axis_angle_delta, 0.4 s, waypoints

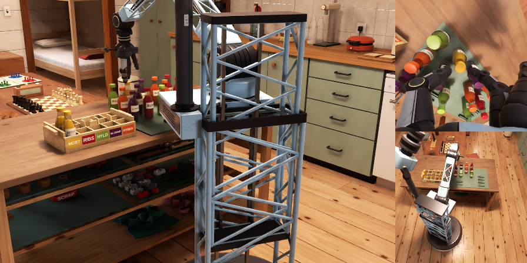R 879 243 989, 7 -2 -100, 93 -36 8, 41, tips 0 -34 176, 30 125 157, 0 31 178, -30 124 157. Base. Camera -1354 562 1464, 90 -28 -33, -30 -96 0

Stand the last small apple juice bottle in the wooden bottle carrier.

position: 0.0 0.0 -2.4; rotation: -0.46 0.55 -0.70 0.1; gripper: 1.0; thumb: 0.0 0.8 0.0; index: 0.0 0.0 0.1; middle: 0.0 -0.8 0.0; ring: 0.0 0.0 0.0
base: 0.0 0.0 -0.1
